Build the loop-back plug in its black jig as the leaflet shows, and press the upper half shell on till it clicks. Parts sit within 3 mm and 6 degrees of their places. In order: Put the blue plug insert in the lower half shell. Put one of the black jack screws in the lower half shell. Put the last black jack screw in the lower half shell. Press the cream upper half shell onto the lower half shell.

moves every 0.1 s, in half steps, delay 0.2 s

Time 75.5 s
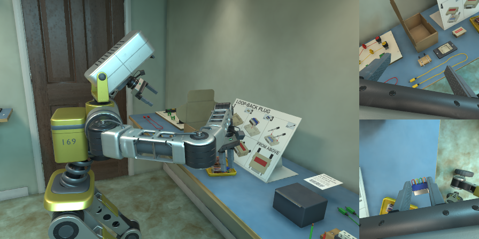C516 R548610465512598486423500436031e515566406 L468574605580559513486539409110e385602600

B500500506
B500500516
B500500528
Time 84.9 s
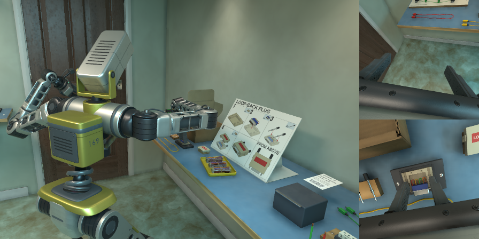C516 R510628581516598508544500410040e532574511 L367574605547559566554539426110e311602542

R496472501
R490466516503500491500
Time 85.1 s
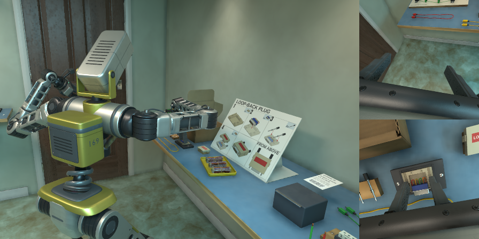C516 R510627581516598508544500410040e532573511 L367574605547559566554539426110e311602542

R485476543509500480500
R483488566514500473484
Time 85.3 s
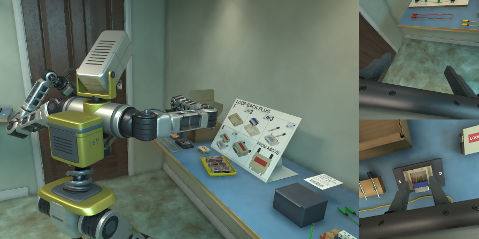C516 R509623582518598509544500410040e531571513 L367574605547559566554539426110e311602542

R482498574515500469500
R482502574515500469500
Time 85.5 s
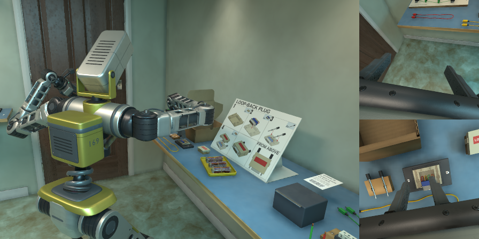C516 R507622589528595514544500410032e526570518 L367574605547559566554539426110e311602542

R481504570513500469500
R486502559512500476500
